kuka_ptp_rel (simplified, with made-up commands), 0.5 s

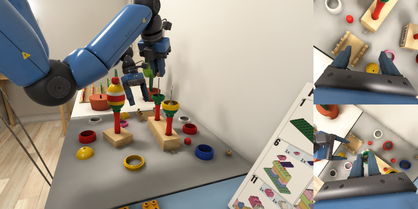R joints -27 26 105 10 -105 165, 559 67 235, 32 35 -88, 73 -68 0, 16. L joints 9 7 104 27 -101 115, 515 186 86, 21 -42 -88, -89 -45 0, 75. Torso joints 694. Base. Camera 347 -536 339, 31 89 -34, 95 -31 4

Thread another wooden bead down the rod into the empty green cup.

R: PTP_REL {A1 -0.02, A2 -0.86, A3 -0.81, A4 -0.09, A5 1.64, A6 -0.28}
R: GRIP(0.0)
